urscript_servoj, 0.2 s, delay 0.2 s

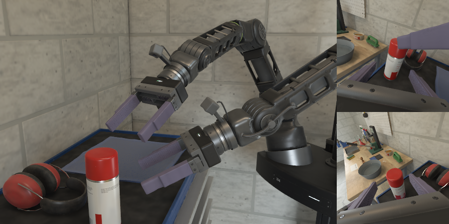R joints -28 28 -7 83 -35 20 22, 737 -4 210, 81 27 -53, 32 -95 0, 92. L joints -24 26 -13 104 -11 -9 -6, 719 48 126, 85 -32 -42, -35 -94 0, 96. Torso joints 540. Camera 963 579 408, -47 -85 -25, -87 49 0
servoj([-0.4804, 0.4943, -0.1212, 1.4508, -0.6084, 0.3437, 0.3829]) # right
rq_move(41) # right
servoj([-0.4209, 0.4502, -0.2342, 1.8086, -0.1852, -0.1509, -0.0984]) # left
rq_move(33) # left
set_torso([0.540])

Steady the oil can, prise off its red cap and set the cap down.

servoj([-0.4615, 0.5432, -0.1130, 1.4074, -0.5998, 0.3339, 0.3712]) # right
servoj([-0.3531, 0.6753, -0.1829, 1.6057, -0.1966, -0.1784, -0.0761]) # left
